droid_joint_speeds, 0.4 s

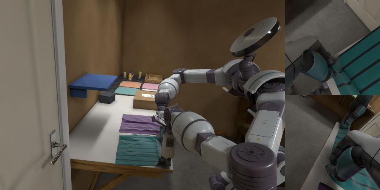R joints 99 50 -94 122 86 -47 -23, 521 -27 859, -1 1 -100, 0 100 1, 14, tips 23 47 149, 30 80 153, 6 83 153. L joints 94 61 -84 130 70 -95 159, 522 209 870, -1 -46 -89, -1 -89 46, 0, tips 19 -50 153, 31 -60 154, 5 -63 156. Torso joints 451. Base. Camera 620 1102 1509, 4 -95 -32, -100 -7 7

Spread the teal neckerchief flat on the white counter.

[0.00, 0.01, 0.00, 0.00, -0.02, 0.00, 0.01, 0.70, -0.005, -0.065, 0.019, 0.001, 0.030, 0.009, 0.000, 0.018, 0.005, 0.00, 0.00, 0.00, 0.00, 0.00, 0.00, 0.00, 1.00, 0.000, 0.000, 0.000, 0.000, 0.000, 0.000, 0.000, 0.000, 0.000, 0.000, 0.000, 0.000, 0.000]
